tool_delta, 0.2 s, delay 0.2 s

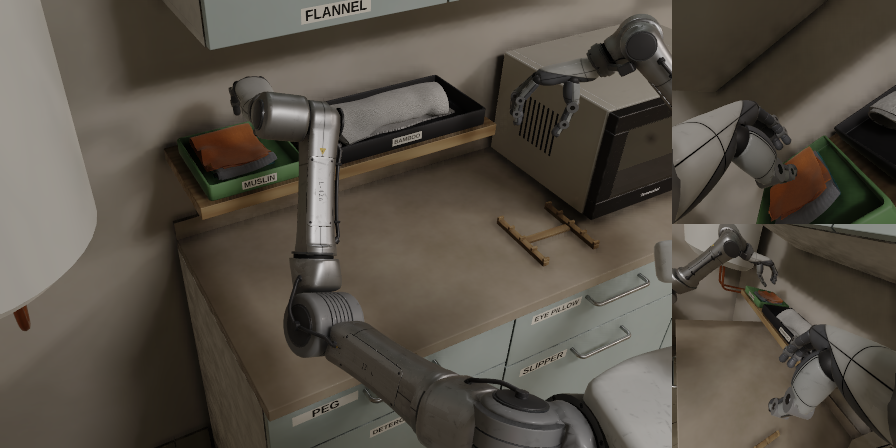R 389 661 1190, -24 96 -13, -91 -18 37, 59, tips 12 13 134, 25 89 135, 6 89 135, -11 89 132. L -162 641 1179, -22 83 51, 33 56 -76, 32, tips 15 -27 134, 25 -75 135, 7 -75 135, -11 -76 132. Base. Camera 996, 0 61 80, 100 1 0

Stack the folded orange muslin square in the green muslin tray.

R506494498499498502507t499496500i500504500m500504500r500504500 L501532471496500502507t499505500i500495500m500497500r500495500 B500500500
